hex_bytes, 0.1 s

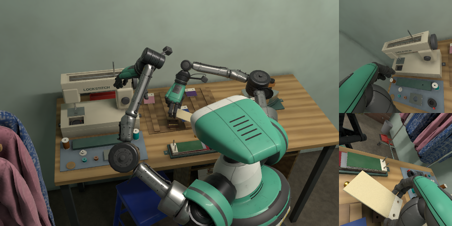R 73 1110 1236, -4 100 0, -44 -2 -90, 51, tips 15 13 124, 23 79 125, 7 79 125, -10 43 56, -22 42 51. L -101 831 1040, 0 100 0, 78 0 -63, 96, tips 15 12 123, 21 -106 124, 4 -106 125, -13 -107 122, -28 -104 102. Base. Camera 1986, 3 67 74, 100 -4 0

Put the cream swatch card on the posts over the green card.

83A89F8037DB808768A0C800800800800800800800800800800800800800800800800800800800800800000800800800800800800800800800800800800800800800800800800
